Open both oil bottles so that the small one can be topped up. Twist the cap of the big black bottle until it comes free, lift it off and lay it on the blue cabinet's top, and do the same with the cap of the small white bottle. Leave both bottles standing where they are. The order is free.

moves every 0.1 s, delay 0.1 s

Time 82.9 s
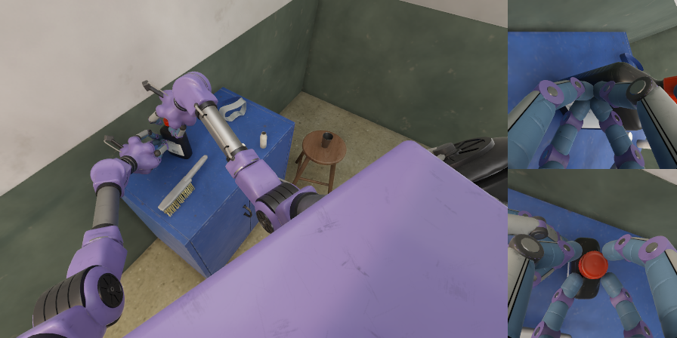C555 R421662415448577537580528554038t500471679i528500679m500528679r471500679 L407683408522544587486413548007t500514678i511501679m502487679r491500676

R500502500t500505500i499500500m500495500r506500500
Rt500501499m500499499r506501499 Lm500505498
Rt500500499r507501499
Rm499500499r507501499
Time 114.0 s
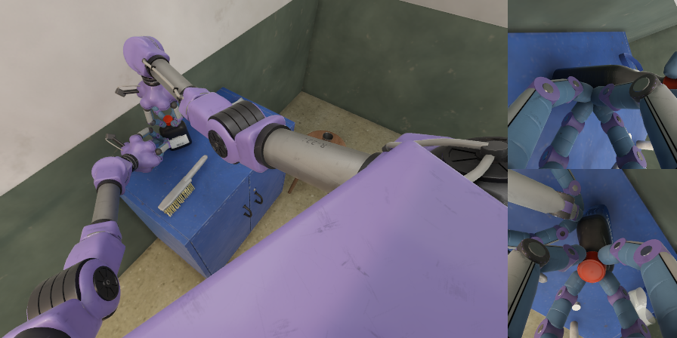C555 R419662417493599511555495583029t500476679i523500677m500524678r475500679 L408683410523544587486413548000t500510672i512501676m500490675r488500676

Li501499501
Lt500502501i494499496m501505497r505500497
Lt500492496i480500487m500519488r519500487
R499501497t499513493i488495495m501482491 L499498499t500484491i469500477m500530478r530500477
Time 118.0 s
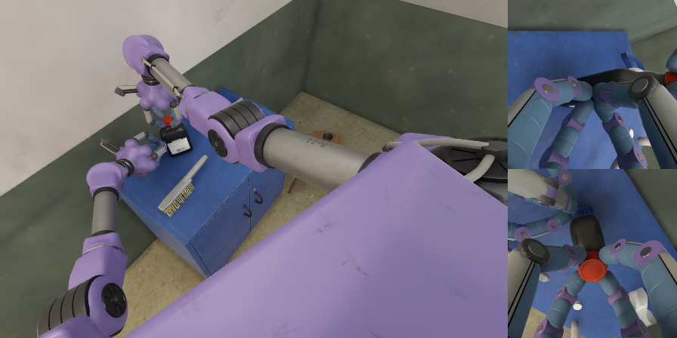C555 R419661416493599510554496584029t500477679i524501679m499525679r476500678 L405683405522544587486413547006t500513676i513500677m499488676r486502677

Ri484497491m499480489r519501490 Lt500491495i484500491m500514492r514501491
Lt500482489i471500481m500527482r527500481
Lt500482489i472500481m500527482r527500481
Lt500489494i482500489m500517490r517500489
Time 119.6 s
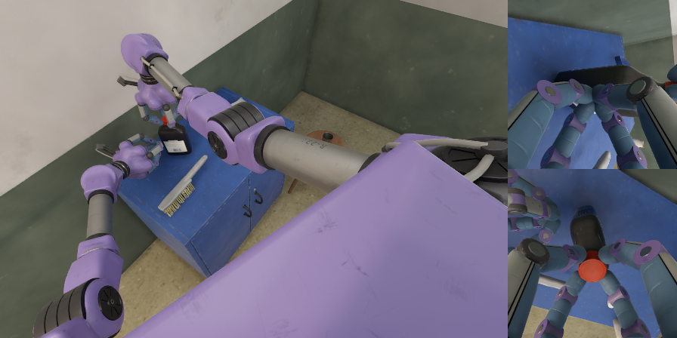C555 R418660415493599510586501550029t500476679i524500679m500525679r476500678 L404683403525542587468418548001t500511675i510499676m498491675r488502676

R496497491498534504500i484499492m497480489r518500491 Li502501501r499500501
R496499491498530503500 L500499500
R497498493499523502500 Lt500498499i497500498m500503499r504500498
R498499495499515501500 Lt500489493i482500489m500517490r517500489
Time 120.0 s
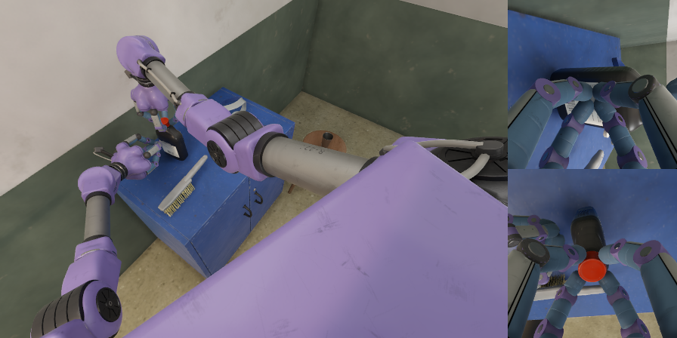C555 R417659412493599510600507502029t500476679i523501679m499525679r475500679 L403682402526541588462421548006t500514676i512500677m498488676r486502677

R499500497499507501500 Lt500481487i471500479m500528480r528500479
R500501499 Lt500484490i476500483m500524484r524500483
R500502500500500500500 Lt500491495i485500491m500514491r515500491
R500502500 Lt500498499i494501497m501505497r506500497
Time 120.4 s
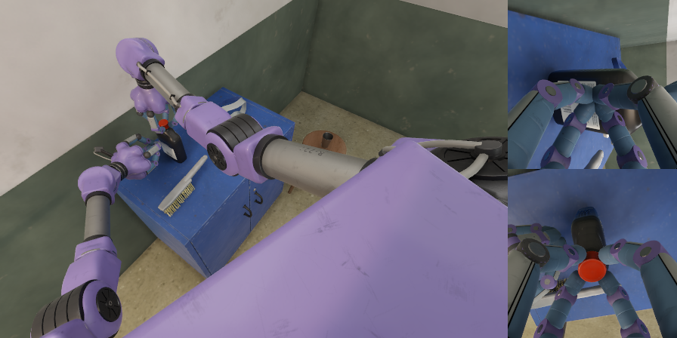C555 R417660411493599510600507496029t500476679i523501679m499525679r475500679 L403682402526541588462421548000t500511675i509500675m498492674r489502675

R500501500 Lt500503502i503501502m501497502r497500502
R500501500 Lt500503501
Lm501498501
Lt500499498i497500498m501502498r503500498
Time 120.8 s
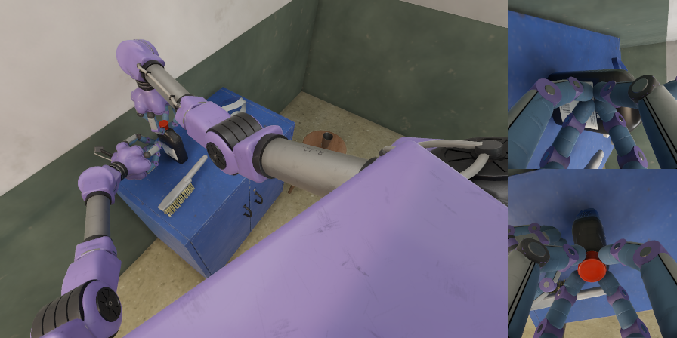C555 R416661411493599510600507496029t500476679i523501679m499524679r475499679 L403682402526541588462421548007t500515676i512501677m498488676r486502678

Ri484497491m499481489r519502490 Lt500488494i483500489m501516490r518500489
Lt500480488i471500479m501528480r530499479
Lt500484490i476500483m501523484r525499483
Lt500491494i485500490m501514491r516499490
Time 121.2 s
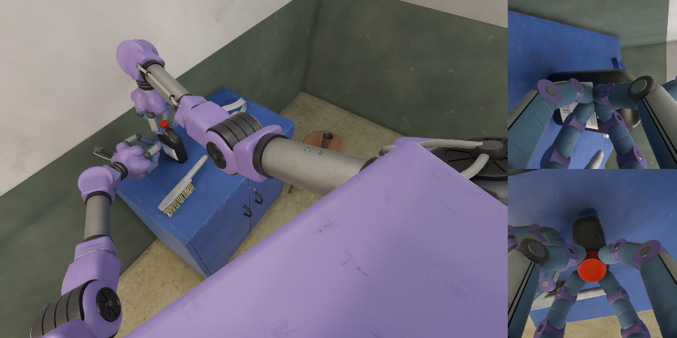C555 R416661411493599510600507496029t500476679i523500678m500524679r475500679 L403682402526541588462421548000t500511675i509500675m498492674r489502676

Lt500497498i494501496m500505497r507499496
Lt500503501i503501501m500497502r498499501
Lt500503501r498498501
Lm500498501
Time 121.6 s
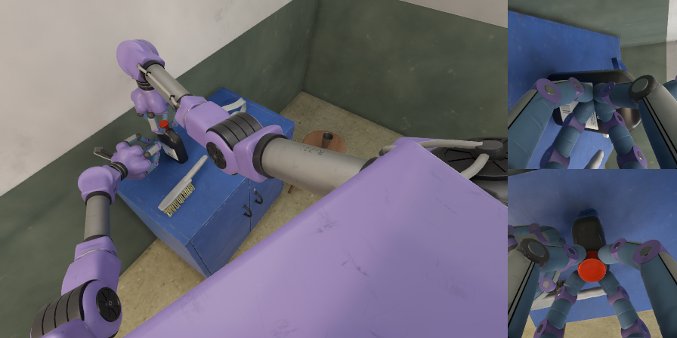C555 R416661411493599510600507496029t500476679i523500678m500524678r475500679 L403682402526541588462421548006t500514676i512501677m498489676r487502677

Li500501500
Lt500490495i485501492m500513492r514499492
R500498500 Lt500481489i473500481m500525481r526499481
Lt500479486i469500477m500529477r529499477
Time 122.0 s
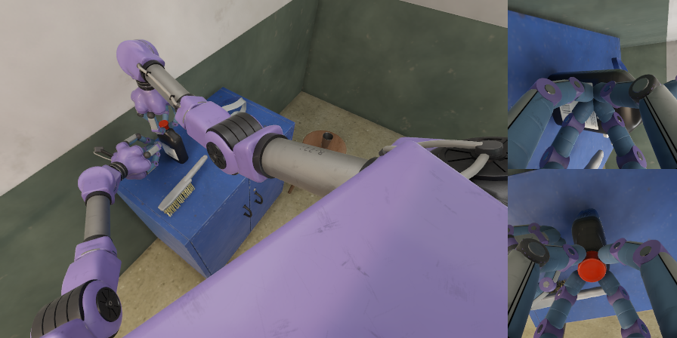C555 R417661411493599510600507496029t500476679i523500678m500524678r475500679 L403682402526541588463421548003t500512675i510501676m499490675r489501676

R500498500 Lt500481487i472500478m500527478
Lm500526479r526500479
Lt500483488i473500479m500525480r525500480
R500498500m498482491r518502491 Li474499479m501525480r525501480
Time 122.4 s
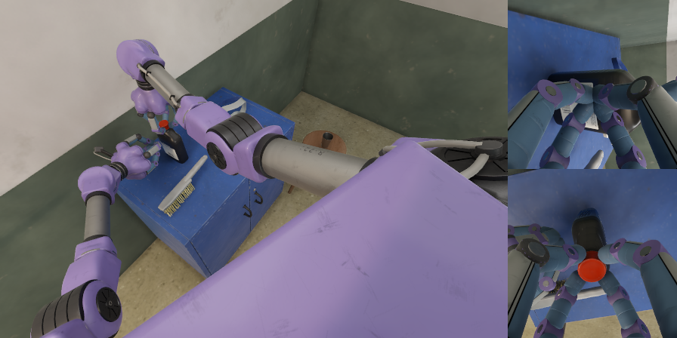C555 R417661411493599510600507496029t500476679i523500678m500524678r475500679 L403682402526541588462421548000t500511675i509500675m499491674r490501675

Lm500524480
Lt500484488
R500500500t500510495i488499494m498486493r514501493 Lt500487489i478499482m500521483r522501483
Rt500503499i496500498m499495498r505500498 Lt500492494i486499490m500514490r514500490
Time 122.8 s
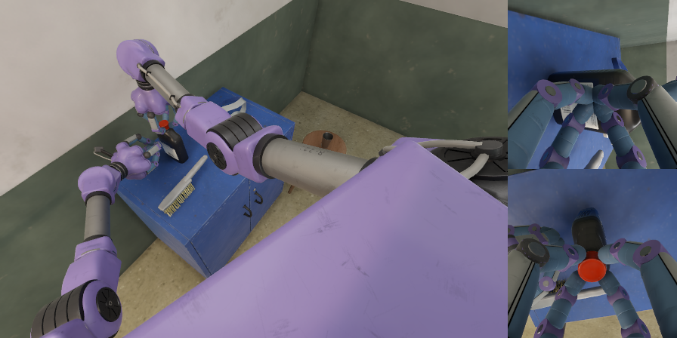C555 R417661411493599510600507496029t500476679i523500678m500524679r475500679 L403682402526541588462421548001t500511674i508500674m499490673r490501674

Rt500499500i501500500m500501500r499500500 Lt500498498i494499496m499507496r506500496
Rt500497500i503500500m500503500r497500500 Lt500504502i503500502m499498502r498500502
Rt500495500i505500500m500505500r495500500 Lt500505502i505500503m499496503r496500503
Rt500483499i517500499m500517499r483500499 Lm499497502r497500502
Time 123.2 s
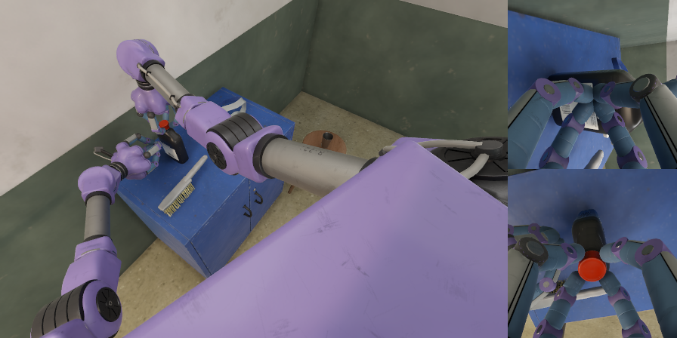C555 R417661411493599510600507496036t500472679i527500679m500528679r472500679 L403682402526541588463421548008t500515675i512500676m498488676r487501677

Rt500485500i518500500r485500500 Lt500497499i497500498m499504498r504500498
Ri512500500m500511500 Lt500486493i481500488m500519488r519500488
Rt500498500 Lt500478487i469500477m500530478r530500477
Rr499500500 Lt500482490i475500482m500525482r525499482
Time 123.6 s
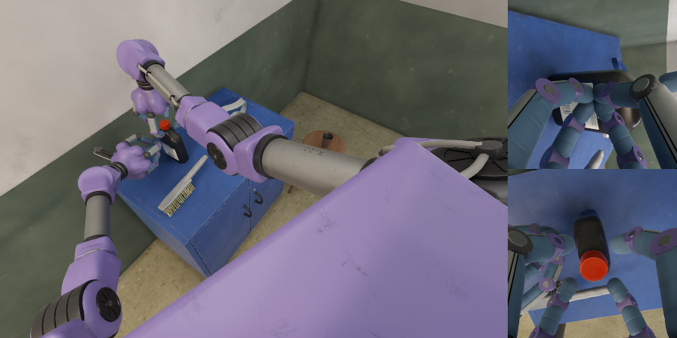C555 R417661411493599510600507496065t500458679i542500679m500542679r458500679 L403682402526541588463421548001t500511674i509500675m498491674r489502675

Lt500490494i484500489m500516489r516500489
Lt500496498i493500496m501507496r508500496
R500500500499499500500 Lt500502501i501500501m501498501r499501501
R499500501497495498500 Lt500504502i503500503m501496502r497501502
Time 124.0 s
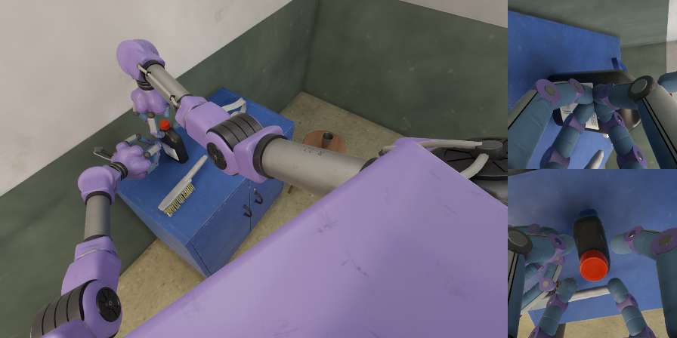C555 R417661411493599509600507496064t500458679i542500679m500542679r458500679 L403682402526541588463421548004t500512675i510500676m498489675r488502676

R499500502496491496500 Li503500502
R499499501496492496500 Lt500501500
Lt500493496i490500494m501511494r510500494
Lt500483490i476500484m501524485r524499484
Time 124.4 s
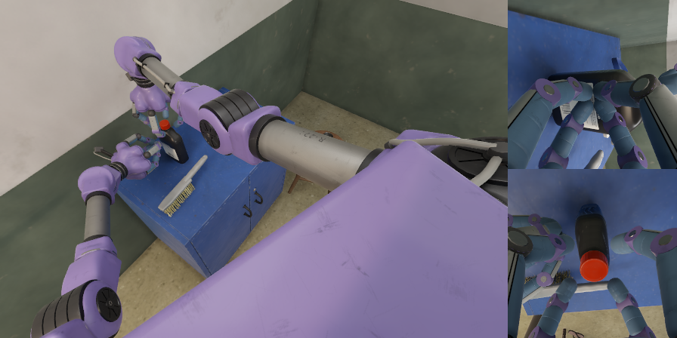C555 R416661411497600504600502506064t500458679i542500679m500542679r458500679 L403682402526541588463421548006t500514676i511500677m499488676r487502677

Lt500479487i470500478m501529479r530500478
Lt500487493i480500487m501519488r520500487
Lt500494496i489500493m501510494r511499493
Lt500501500i498501499m501502500r502499499
Lt500503501i502501501m500498501r498499501
Li502501501m500498501
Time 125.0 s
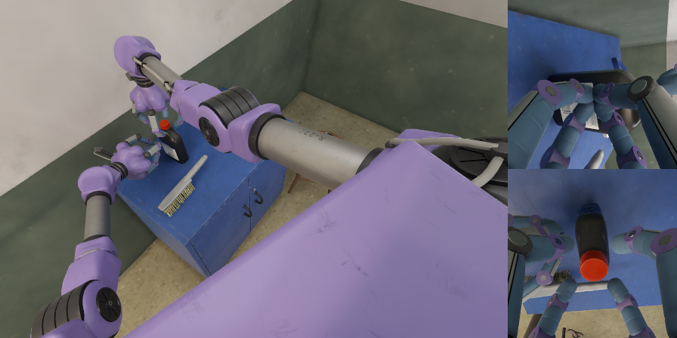C555 R416661411497600504600503506064t500458679i542500679m500542679r458500679 L403682402526541588462421548004t500513676i510500676m498490676r488502676

hold
Lt500499499i498501499m500502499r502499499
Lt500490494i485501490m500515490r515499490
Lt500481488i473501480m500527480r527499480
Lt500483489i476501482m500524482r524499482
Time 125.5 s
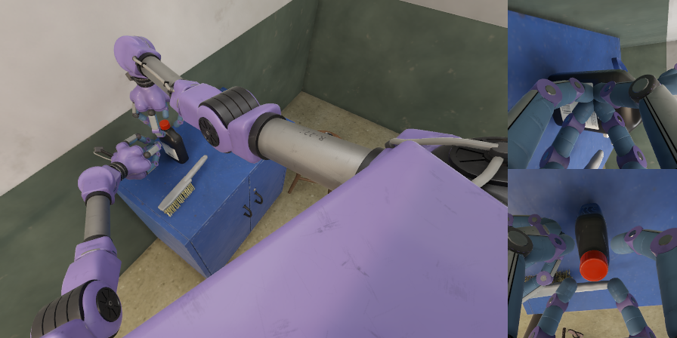C555 R416661411497600504600503506064t500458679i542500679m500542679r458500679 L403682402526541588463421548001t500511675i509500675m498491674r490502675

Lt500490494i485501490m500515490r515499490
Lt500497498i494500496m500506497r506500497
Lt500503502i503500502m501497502r497500502
Lt500503501i503500502m501497502r497500502
hold
Lt500500499i499500499m501501499r501500499
Lt500489494i484500490m501515490r516500490
Lt500480489i473499480m501527481r528499481
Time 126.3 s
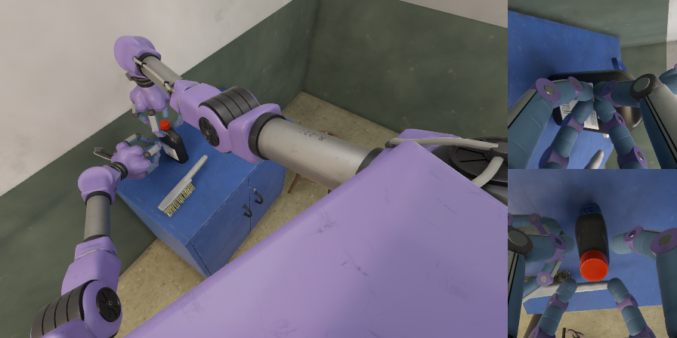C555 R416661411497600504600503506064t500458679i542500679m500542679r458500679 L403682402526541588463421548007t500515676i512500677m499488676r487502676

Lt500480487i472499478m501528479r529499479
Lt500487492i481500486m500519487r520500487
Lt500494496i489501493m500511493r511500493
Lt500500499i498501499m500502499r502499499
Lt500503502i503501502m500497502r497499502
Lt500502501
hold
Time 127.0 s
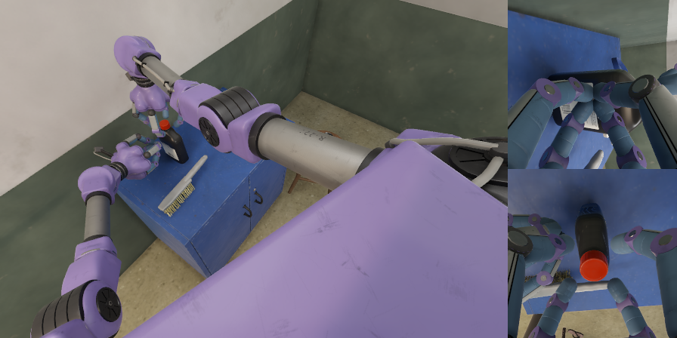C555 R416661411497600504600503506064t500458679i542500679m500542679r458500679 L403682402526541588463421548008t500515677i512501677m499487676r487501677

Li500501500r500499500
Lt500491495i488501492m500512492r512499492
R501500501501500500500 L500500502t500484489i477501483m500523483r524499483
R504500504503501500500 L502500507501499499500t500487492i481501487m500519487r520499487
R506500506505501500500 L503500511502498499500t500494497i491501495m500509495r509499495
R507500508505501500500 L504501512502497499500t500501501i500501501m500500501r500500501
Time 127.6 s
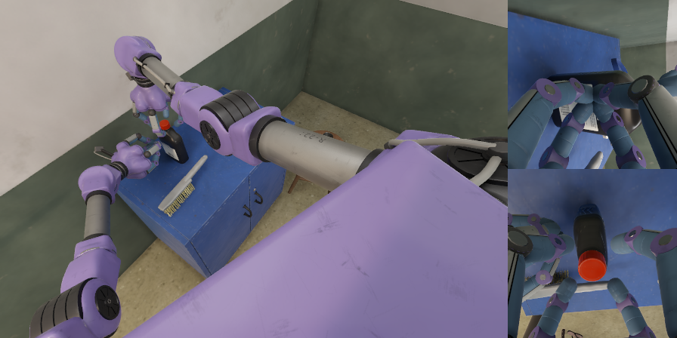C555 R417661412497600507600503505064t500458679i542500679m500542679r458500679 L403682404525540588461420547002t500511675i509501675m500490674r490501675

R506500506504501500500 L503501510502497500500t500503501i503500502m500497502r497500502
L501501506
R501500501 Lt500501500
Lt500498500i498500500m500501500r500499500
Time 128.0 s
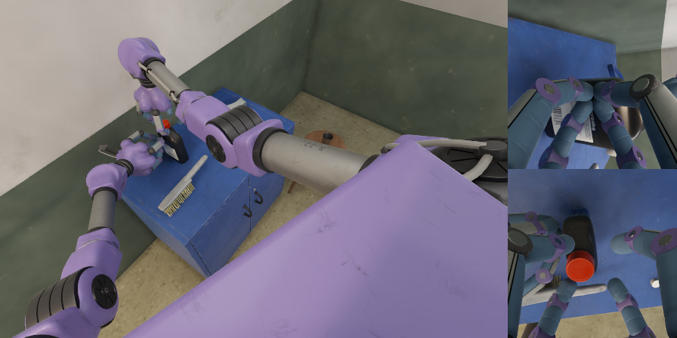C555 R419661414497599511600502504064t500458679i542500679m500542679r458500679 L404682408523537590460420544008t500515676i512501677m500487676r488501677

Lt500494498i492500496m500507496r507500496
Lt500492497i489500494m500511495r510499495
Rt500502500i498500501m500498501r502500500 Lt500495498i493500496m500508497r507499497
Lt500500501i499500500m500501501r500500501
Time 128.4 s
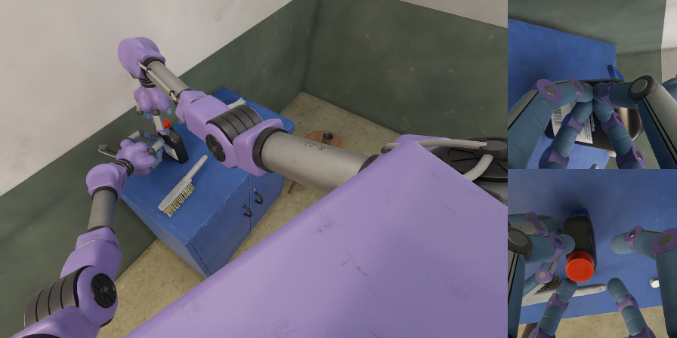C555 R419661415497599511600502504064t500458679i542500679m500542679r458500679 L404682408523538590460420544004t500512676i510501676m500489676r489501676

hold
Ri498500501m500498501 Li499500500
Ri498500500m500498500
Ri498500500m500498500 Lr501499499
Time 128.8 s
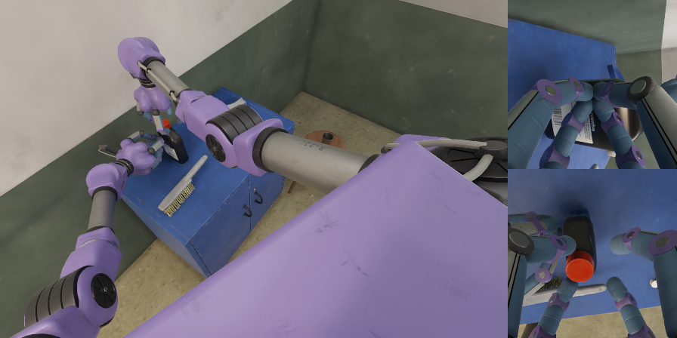C555 R419661415497599511600502504060t500460679i540500680m500540680r460500679 L404682408523538590460420544006t500514678i512501678m500488677r488501677

Ri498500500m500498500
Ri498500500m500498500 Lt500498499i497500499r502499499
Ri498500500m500498500 Lm499502499
Ri498500500m500498500
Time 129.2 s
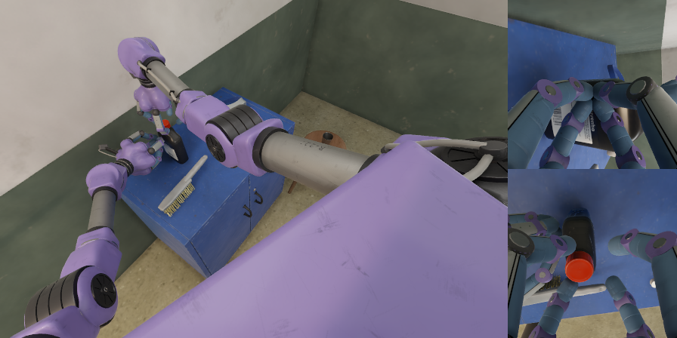C555 R419661415497599511600502504058t500460679i538500680m500538680r460500679 L404682408523538590460420544006t500513678i512500678m500488677r488500677

Ri498500500m500498500 Li497501499m499503499
Ri498500500m500498500
Ri498500500m500498500
Ri498500500m500498500
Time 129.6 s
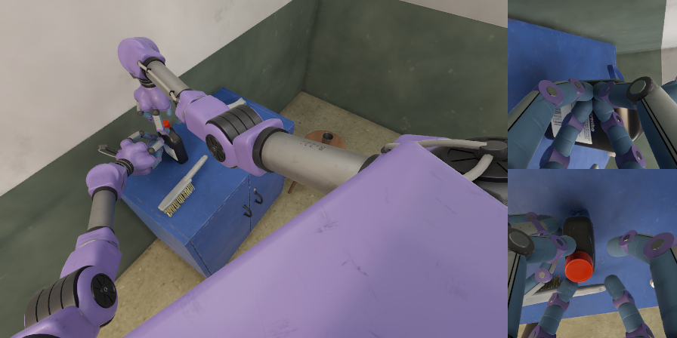C555 R419661415497599511600502504056t500460679i536500680m500535680r460500679 L404682408523538590460420544006t500513678i511501678m499488678r488500677

Ri498500500m500498500
Ri498500500m500498500
Ri498500500m500498500
Ri498500500m500498500 Li497501498
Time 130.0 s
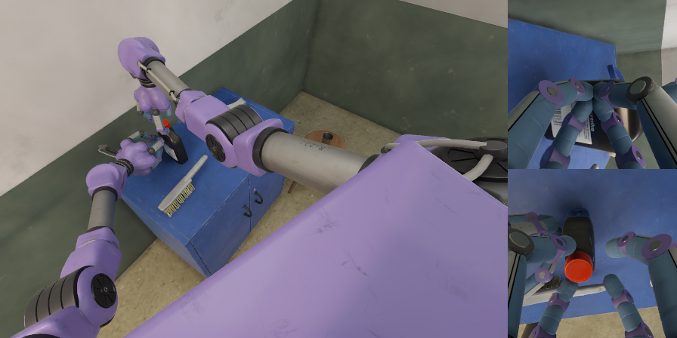C555 R419661415497599511600502504054t500460679i534500680m500533680r460500679 L404682408523538590460420544006t500513678i511501678m499488678r488500677

Ri498500500m500498500 Lr502499499
Ri498500500m500498500
Ri498500500m500498500
Ri497500500m500498500
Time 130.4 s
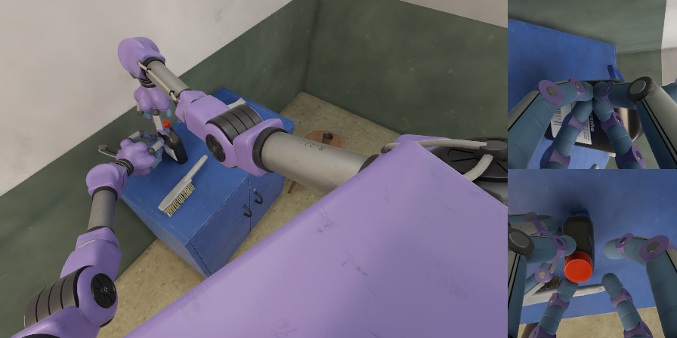C555 R419661415497599511600502504052t500460679i532500680m500531680r460500679 L404682408523538590460420544006t500513678i511501678m499488678r488500677

Ri497500500m500498500
Ri497500500m500498500
Ri496500499m500498500
Ri496500499m500498500
Rm500498500
Rm500498500
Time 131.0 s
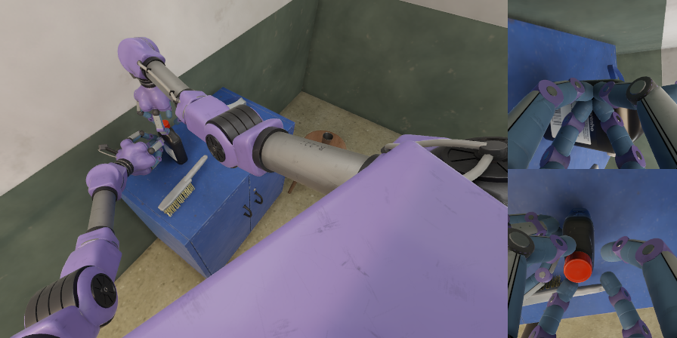C555 R419661415497599511600502504048t500460679i526500679m500528680r460500679 L404682408523538590460420544006t500513678i511501678m499488678r488500677

Rm500498500 Lr503498499
Rm500498500
Rm500498500
Rm500498500
